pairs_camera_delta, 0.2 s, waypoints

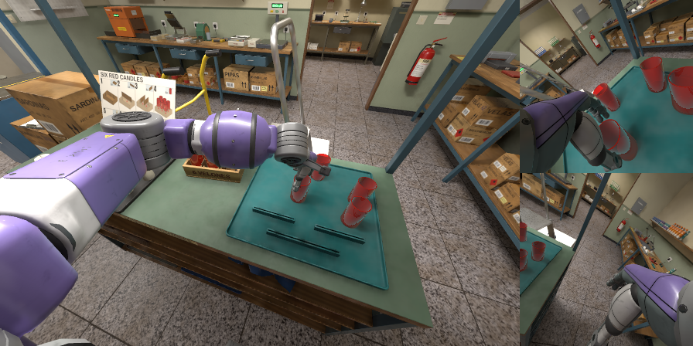R 503 143 145, 0 70 72, 55 -60 58, 96, tips 15 -12 123, 21 106 124, 4 106 125, -13 107 122. L 134 20 553, 0 70 71, -55 60 -58, 68, tips 15 -5 125, 24 -88 125, 7 -88 125, -10 -40 66. Base. Camera 509, 0 -70 -72

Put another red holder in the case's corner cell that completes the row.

R: position x=+0 y=+0 z=+0 | L: position x=+0 y=+7 z=+7 rotation rx=+0.1 ry=+0.1 rz=+0.0 grip=+1 thumb thumb_x=+0 thumb_y=+0 thumb_z=+0 index index_x=+0 index_y=+0 index_z=+0 middle middle_x=+0 middle_y=+1 middle_z=+0 ring ring_x=+0 ring_y=+0 ring_z=-1
